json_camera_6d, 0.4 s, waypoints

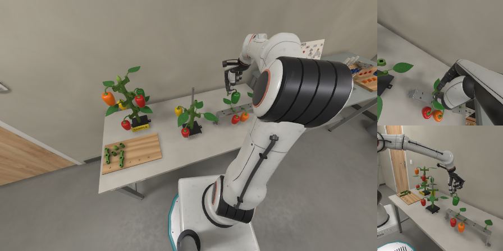R 252 -220 781, 10 72 69, -13 -68 73, 0, tips 22 53 175, 23 80 177, 9 63 90, -15 60 80, -31 59 72. Base. Camera 802, 0 -60 -80
{"arm": {"position": [0.252, -0.220, 0.781], "rotation": [-0.987, 0.160, -0.028, -0.130, -0.676, 0.726], "gripper": 0.000, "thumb": [0.022, 0.053, 0.175], "index": [0.023, 0.080, 0.177], "middle": [0.009, 0.063, 0.090], "ring": [-0.015, 0.060, 0.080], "little": [-0.031, 0.059, 0.072]}, "base": [0.000, 0.000, 0.000]}

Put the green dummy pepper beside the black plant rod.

{"arm": {"position": [0.138, -0.224, 0.760], "rotation": [-0.784, 0.511, -0.353, -0.618, -0.581, 0.530], "gripper": 0.000, "thumb": [0.024, 0.071, 0.169], "index": [0.026, 0.063, 0.171], "middle": [0.009, 0.063, 0.090], "ring": [-0.015, 0.061, 0.080], "little": [-0.030, 0.059, 0.072]}, "base": [0.000, 0.000, 0.000]}
